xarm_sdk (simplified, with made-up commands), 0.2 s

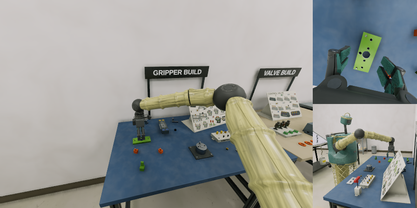R 764 91 57, -1 -1 -100, -98 -17 1, 84. Base. Camera 143 -3 560, 92 -3 -39, -3 -100 0
arm.set_servo_cartesian([764.1, 90.9, 57.2, 179.4, -0.2, -80.0])
arm.set_gripper_position(635)
base.move(0.0, 0.0, 0.0)

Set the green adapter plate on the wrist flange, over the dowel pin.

arm.set_servo_cartesian([763.4, 89.7, 53.7, 179.7, 0.0, -80.0])
